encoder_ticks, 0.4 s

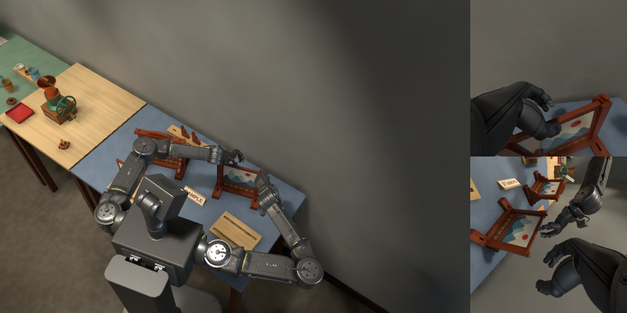R joints 101 87 -94 137 59 -45 -20, 481 -277 1136, 70 -31 -65, 41 91 -1, 31, tips 12 17 104, 20 61 105, 5 61 105, -8 34 56, -18 32 50. L joints 92 9 -98 83 55 -57 103, 591 -121 1044, 2 -45 -89, -99 -11 3, 29, tips 13 -18 104, 20 -60 105, 5 -60 105, -8 -34 54, -18 -33 48. Torso joints 771. Base. Camera -416 -392 2523, 57 17 -81, 33 -94 4
3201,3039,974,3604,2723,1532,1821,31,12,17,104,20,61,105,5,61,105,-8,34,56,-18,32,50,3093,2151,933,2995,2673,1398,3222,29,13,-18,104,20,-60,105,5,-60,105,-8,-34,54,-18,-33,48,771,0,0,2048

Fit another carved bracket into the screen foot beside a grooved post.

3206,3034,979,3602,2742,1534,1807,31,13,17,104,20,60,105,5,61,105,-8,34,55,-18,32,50,3095,2232,1010,3067,2664,1478,3284,29,13,-19,104,20,-60,105,5,-60,105,-8,-34,55,-18,-33,50,771,0,0,2048
